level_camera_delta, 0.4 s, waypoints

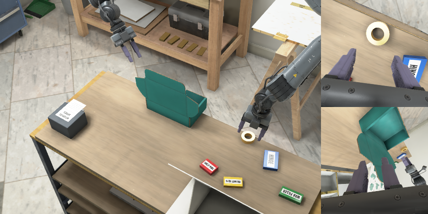R -174 1121 1379, 43 76 -49, 86 -18 48, 30. L 281 1280 1074, -18 98 5, 89 19 -41, 73. Base. Camera 1380, -4 72 69, 100 6 0

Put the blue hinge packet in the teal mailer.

R504460451467455493500 L577520416485477482506
